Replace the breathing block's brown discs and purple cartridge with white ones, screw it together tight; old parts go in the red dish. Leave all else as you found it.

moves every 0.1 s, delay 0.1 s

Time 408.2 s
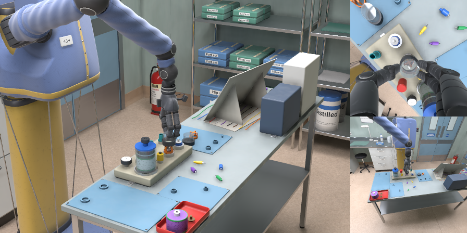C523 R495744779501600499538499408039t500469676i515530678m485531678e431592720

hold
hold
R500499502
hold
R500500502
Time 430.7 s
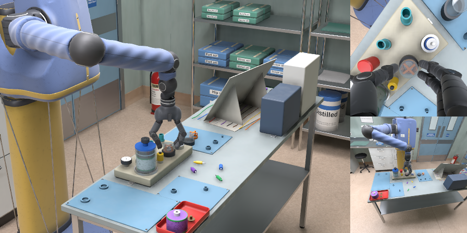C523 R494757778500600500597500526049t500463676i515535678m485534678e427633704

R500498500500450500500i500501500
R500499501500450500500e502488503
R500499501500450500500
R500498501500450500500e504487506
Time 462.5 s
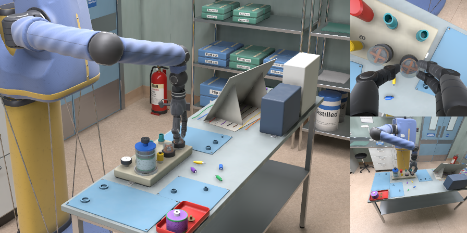C523 R505755796501600500528500596038t500469676i515530678m485530678e441637717

R499499502500550500500
R499499502500550500500
R500499502500549500500
R500499502500549500500
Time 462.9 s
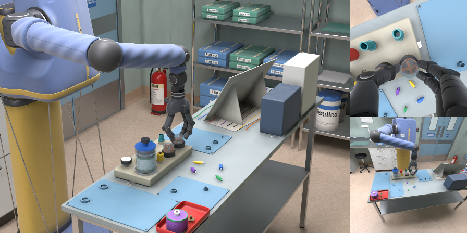C523 R504755797501600500584499554038t500469676i515531678m485530678e440643715

R500499503499550501500e502509502
R500499503499547501500
R500499502500530500500
hold
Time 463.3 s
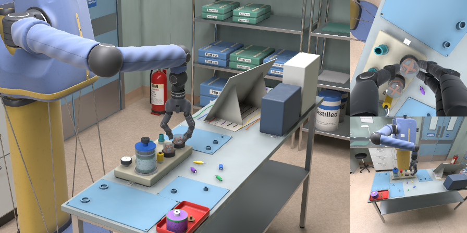C523 R504755797500600499599500487038t500469676i515530677m485530678e440647716

hold
hold
Rt500511497i500491498m500491498e502494501
R500499502500498500500t500501500i500499500m500499500e502487501
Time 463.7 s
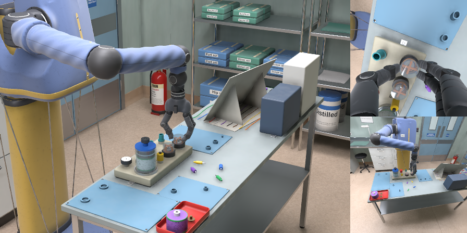C523 R504755797501600499597499477038t500469676i515530678m485530678e440648715

R500499502500496500500t500499500i500501500m500501500e502485501
R499499501500493500500t500498500i500503500m500503500e503488501
R499499501500478500500t500497500i500504500m500504500
R500500501500460500500t500497500i500504500m500504500
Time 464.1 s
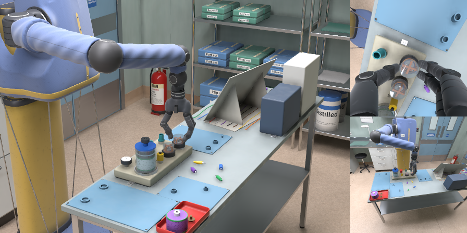C523 R504755797501600499598499483043t500467677i515532678m485532678e441642716

R500499501500451500500t500497500i500502500e502487503
R500499501500449500500
R500498501500449500500
R500499501500449500500e502487504
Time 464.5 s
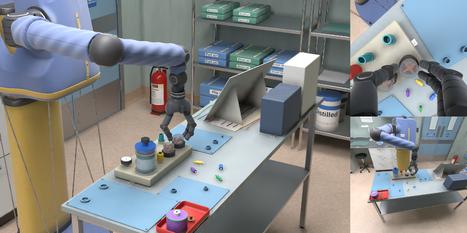C523 R505756797501600499590500544050t500464677i515536678m485536678e441637717

R500498501500449500500
R500498501500449500500
R500498500500449500500
R500499501500449500500e503487505
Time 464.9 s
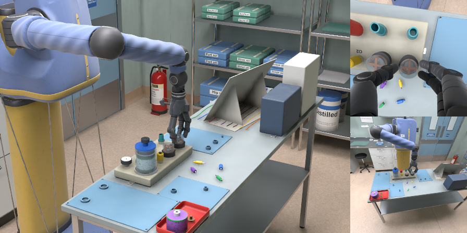C523 R505755797500600500537500593050t500463677i515536678m485536678e442631719

R500499502500449500500
R501499501500449500500e503484506
R500499501500450500500
R500498502500452499500e501494503
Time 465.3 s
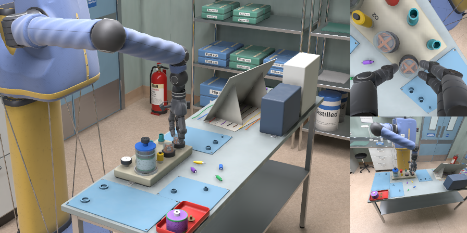C523 R505756797500600499465501594050t500463677i515536678m485536678e443625721

R500498502500454499500
R500500502500453500500
R500499502500451500500
R500499502500450500500e503485507
